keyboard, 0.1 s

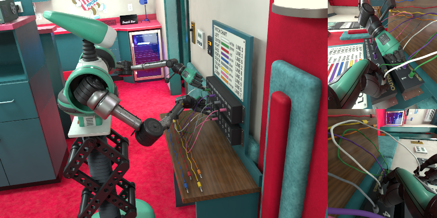R 183 708 1474, 79 61 10, -13 1 99, 10, tips 15 29 124, 16 64 125, 6 43 74, -10 40 66, -21 39 59. L 171 592 1567, 79 60 10, -13 1 99, 9, tips 15 -30 125, 15 -64 126, 7 -43 74, -10 -40 66, -21 -39 59. Base. Camera 1638, -3 41 91, 100 8 0

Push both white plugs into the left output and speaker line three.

R> x6 L> x9
